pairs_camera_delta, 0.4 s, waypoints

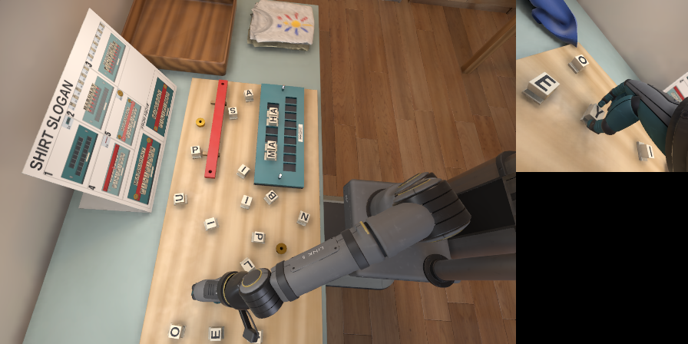R -112 281 637, -7 37 93, -100 -9 -4, 18, tips 13 18 104, 13 60 105, 5 37 62. Base. Camera 739, 7 -37 -93

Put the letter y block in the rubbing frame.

position x=+0 y=+0 z=+1 grip=-9 thumb thumb_x=+0 thumb_y=+6 thumb_z=+0 index index_x=+0 index_y=-8 index_z=+0 middle middle_x=+0 middle_y=+0 middle_z=+0 | base forward=+0 left=+0 turn_left=+0.0
